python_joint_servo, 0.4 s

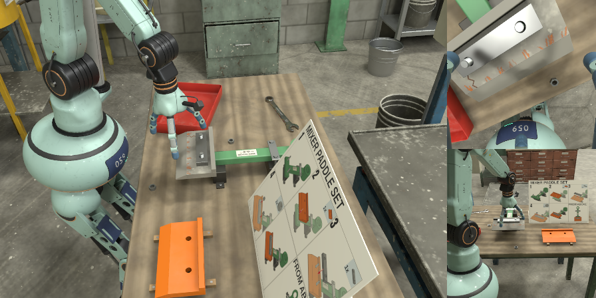R joints 16 -1 131 6 40 113, 321 -86 156, 6 1 -100, -69 -73 -5, 142, tips 0 -82 146, 71 41 146, -71 41 146. Torso joints 274. Base. Camera 683 -880 783, -22 75 -62, 97 24 -4
arm.servo_j([0.281, -0.013, 2.278, 0.105, 0.692, 1.973])
arm.gripper.move(0.142)
arm.move_thumb(0.000, -0.082, 0.146)
arm.move_index(0.071, 0.041, 0.146)
arm.move_middle(-0.071, 0.041, 0.146)
torso.move(0.274)
base.move(0.000, 0.000, 0.000)

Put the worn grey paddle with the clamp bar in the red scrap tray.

arm.servo_j([0.238, 0.004, 2.244, 0.106, 0.704, 2.473])
arm.move_thumb(0.000, -0.083, 0.146)
